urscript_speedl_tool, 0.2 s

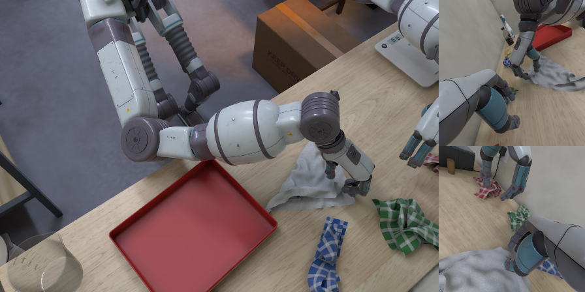R 311 892 417, -4 100 3, 84 5 -54, 27, tips 22 34 153, 30 81 154, 6 82 154. L 479 822 473, 0 100 0, 54 0 84, 41, tips 21 -28 153, 29 -88 155, 6 -89 155. Base. Camera 1790, 0 87 50, 100 0 0

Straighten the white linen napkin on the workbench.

speedl(in_tool([-0.006, -0.008, -0.073, -0.08, 0.01, 0.00]), a=5) # right
rq_move(197) # right
set_thumb([0.000, 0.000, 0.000]) # right
set_index([0.000, 0.000, 0.000]) # right
set_middle([0.000, 0.000, 0.000]) # right
speedl(in_tool([0.000, 0.000, 0.000, 0.00, 0.00, 0.00]), a=5) # left
rq_move(168) # left
set_thumb([0.000, 0.000, 0.000]) # left
set_index([0.000, 0.000, 0.000]) # left
set_middle([0.000, 0.000, 0.000]) # left
set_base([0.000, 0.000, 0.00])
